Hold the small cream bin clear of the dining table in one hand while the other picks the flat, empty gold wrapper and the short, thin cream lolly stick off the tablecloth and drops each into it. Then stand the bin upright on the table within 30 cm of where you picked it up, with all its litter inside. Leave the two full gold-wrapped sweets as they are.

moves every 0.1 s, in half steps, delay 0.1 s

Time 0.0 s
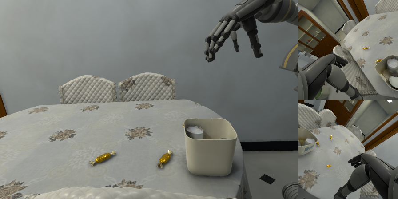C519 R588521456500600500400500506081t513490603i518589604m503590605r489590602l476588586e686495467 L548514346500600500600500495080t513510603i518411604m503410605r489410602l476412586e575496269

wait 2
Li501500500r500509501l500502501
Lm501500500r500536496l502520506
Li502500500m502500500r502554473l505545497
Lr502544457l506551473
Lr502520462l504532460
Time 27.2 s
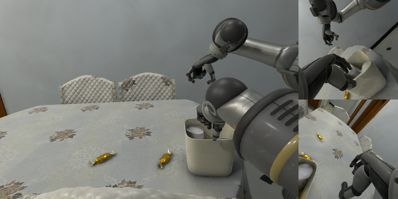C519 R550546414500600500416500555030t513510591i513568591m505537562r491534555l482533550e600513475 L545565360504596527488528405028t512481605i520440605m505441605r492467555l482467548e572549259

L496436457l500500501
L497454468
L498478482l501500501
hold
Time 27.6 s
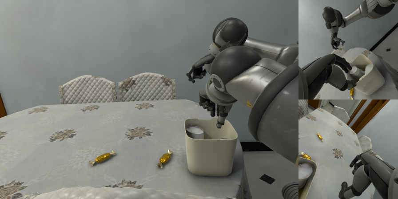C519 R550546415500600500416500555030t513510591i513568591m505537562r491534555l482533550e600513475 L545553352503596527488528405028t512481605i520440605m505441605r492467556l482467549e575542255

hold
hold
hold
L500500500
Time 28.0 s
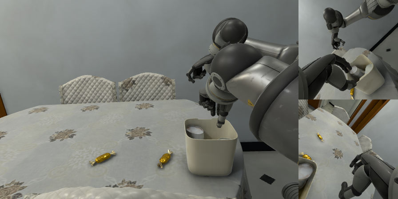C519 R550546414500600500416500555030t513510591i513568591m505537562r491534555l482533550e600514475 L544552352504596527488528405028t512481605i520440605m505441605r492467556l483467550e575542255

hold
hold
hold
hold
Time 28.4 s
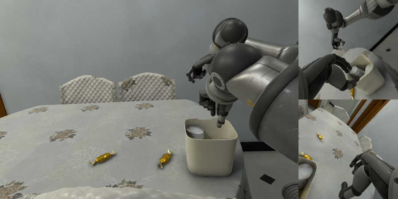C519 R550546414500600500416500555030t513510591i513568591m505537562r491534555l482533550e600513475 L544552352504596527488528405028t512481605i520440605m505441605r492467556l483467550e575542255

done
